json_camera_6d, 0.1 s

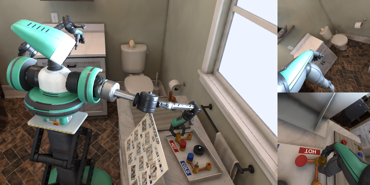R 251 265 1433, 16 84 52, -97 4 24, 31, tips 15 22 125, 24 68 125, 7 68 126, -10 41 66, -21 39 59. L -423 -340 1623, -4 83 56, -22 54 -81, 96, tips 15 12 123, 21 -106 124, 4 -106 125, -13 -107 122, -28 -104 102. Base. Camera 1884, 4 -83 -56
{"right": {"position": [0.251, 0.265, 1.433], "rotation": [-0.178, 0.544, -0.820, -0.971, 0.039, 0.236], "gripper": 0.031, "thumb": [0.015, 0.022, 0.125], "index": [0.024, 0.068, 0.125], "middle": [0.007, 0.068, 0.126], "ring": [-0.010, 0.041, 0.066], "little": [-0.021, 0.039, 0.059]}, "left": {"position": [-0.423, -0.340, 1.623], "rotation": [0.974, 0.160, -0.162, -0.223, 0.537, -0.814], "gripper": 0.096, "thumb": [0.015, 0.012, 0.123], "index": [0.021, -0.106, 0.124], "middle": [0.004, -0.106, 0.125], "ring": [-0.013, -0.107, 0.122], "little": [-0.028, -0.104, 0.102]}, "base": [0.000, 0.000, 0.000]}

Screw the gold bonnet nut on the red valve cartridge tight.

{"right": {"position": [0.251, 0.265, 1.433], "rotation": [-0.329, 0.509, -0.795, -0.932, -0.040, 0.360], "gripper": 0.014, "thumb": [0.016, 0.038, 0.121], "index": [0.023, 0.059, 0.123], "middle": [0.006, 0.061, 0.123], "ring": [-0.010, 0.041, 0.063], "little": [-0.021, 0.039, 0.056]}, "left": {"position": [-0.423, -0.340, 1.623], "rotation": [0.974, 0.160, -0.162, -0.223, 0.537, -0.814], "gripper": 0.096, "thumb": [0.015, 0.012, 0.123], "index": [0.021, -0.106, 0.124], "middle": [0.004, -0.106, 0.125], "ring": [-0.013, -0.107, 0.122], "little": [-0.028, -0.104, 0.102]}, "base": [0.000, 0.000, 0.000]}
